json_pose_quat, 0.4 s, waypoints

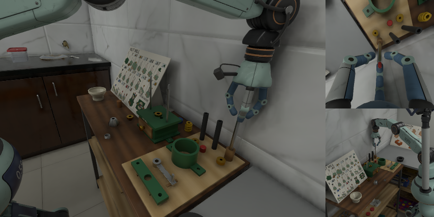R 618 -271 176, 0 0 -100, 85 52 0, 25, tips 0 -20 147, 18 10 147, -17 10 146. Base. Camera 196 -485 394, 51 73 -45, 83 -55 4
{"arm": {"position": [0.618, -0.271, 0.176], "rotation": [0.001, 0.490, 0.872, 0.000], "gripper": 0.025, "thumb": [0.000, -0.020, 0.147], "index": [0.018, 0.010, 0.147], "middle": [-0.017, 0.010, 0.146]}, "base": [0.000, 0.000, 0.000]}

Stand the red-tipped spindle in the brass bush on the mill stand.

{"arm": {"position": [0.618, -0.271, 0.165], "rotation": [0.002, 0.490, 0.872, 0.001], "gripper": 0.012, "thumb": [0.000, -0.013, 0.147], "index": [0.012, 0.007, 0.147], "middle": [-0.012, 0.006, 0.147]}}
